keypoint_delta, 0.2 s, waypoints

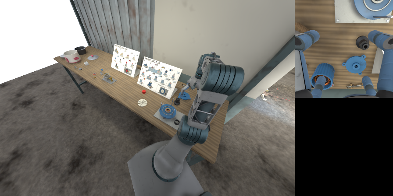R 338 538 532, 1 100 1, -16 -1 99, 135, tips 0 -77 157, 76 0 157, 0 77 157, -76 0 158. Base. Camera 733, 0 74 67, 100 0 0

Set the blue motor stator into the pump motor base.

R551506527504502500502497509t500500500i500500500m500501500r499500500 B500500500
